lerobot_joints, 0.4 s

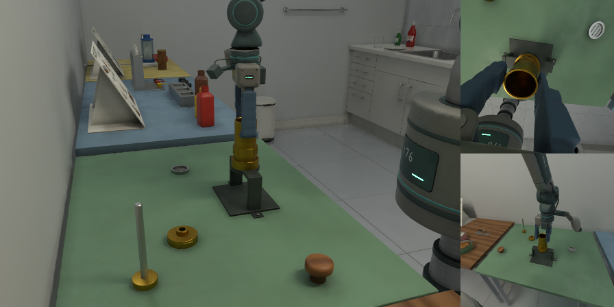R joints 7 37 109 -1 34 170, 547 -70 173, 0 -1 -100, 7 -100 1, 54. Torso joints 243. Base. Camera 639 797 443, -7 -93 -36, -100 7 0
{"j1.pos": 7.4, "j2.pos": 36.9, "j3.pos": 108.9, "j4.pos": -1.3, "j5.pos": 34.0, "j6.pos": 169.7, "grip.pos": 60, "t1.pos": 243.4, "forward.pos": 0.0, "left.pos": 0.0, "turn_left.pos": 0.0}

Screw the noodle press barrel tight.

{"j1.pos": 7.6, "j2.pos": 37.4, "j3.pos": 107.9, "j4.pos": -1.3, "j5.pos": 34.4, "j6.pos": 159.0, "grip.pos": 68, "t1.pos": 243.4, "forward.pos": 0.0, "left.pos": 0.0, "turn_left.pos": 0.0}
